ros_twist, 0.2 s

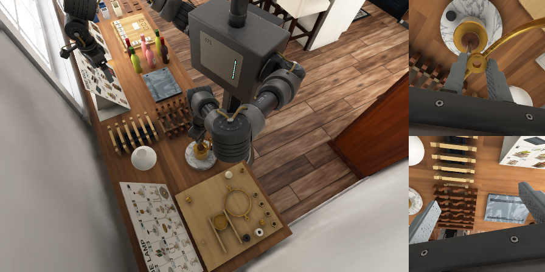R 483 -345 419, 0 0 -100, 0 -100 0, 110. L 351 99 222, 1 0 -100, 99 14 1, 27. Base. Camera 678 430 1079, -36 -33 -87, -69 72 0

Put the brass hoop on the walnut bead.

right_twist: {linear: {x: 0.000, y: 0.000, z: 0.000}, angular: {x: 0.00, y: 0.00, z: 0.00}}
right_gripper: {position: 0.110}
left_twist: {linear: {x: -0.030, y: -0.028, z: -0.027}, angular: {x: -0.02, y: 0.00, z: 0.00}}
left_gripper: {position: 0.000}
cmd_vel: {linear: {x: 0.000, y: 0.000}, angular: {z: 0.00}}
